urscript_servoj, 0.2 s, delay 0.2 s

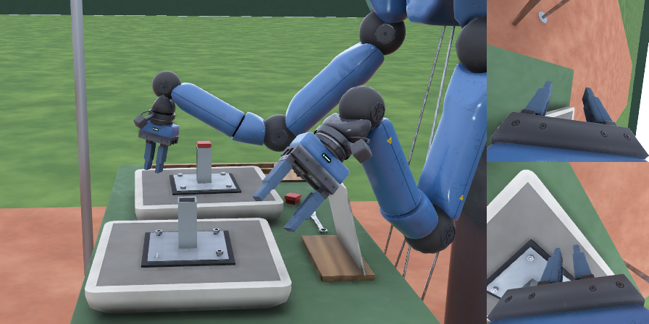R joints 19 38 81 0 -109 107, 633 -408 131, 16 -5 -99, 80 -58 16, 23. L joints 20 15 133 0 -98 -113, 552 388 261, 72 26 -64, 69 -17 71, 60. Torso joints 631. Base. Camera 872 1318 587, -26 -93 -25, -96 27 1
servoj([0.3370, 0.6574, 1.4141, 0.0038, -1.8980, 1.8599]) # right
rq_move(193) # right
servoj([0.3528, 0.2645, 2.3181, 0.0071, -1.7057, -1.9770]) # left
rq_move(92) # left
set_torso([0.631])
set_base([0.000, 0.000, 0.0000])

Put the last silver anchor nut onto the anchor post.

servoj([0.5484, 0.6673, 1.3736, 0.0357, -1.8852, 1.5088]) # right
servoj([0.3523, 0.2645, 2.3179, 0.0061, -1.7055, -1.9769]) # left
set_base([0.000, 0.000, 0.0003])
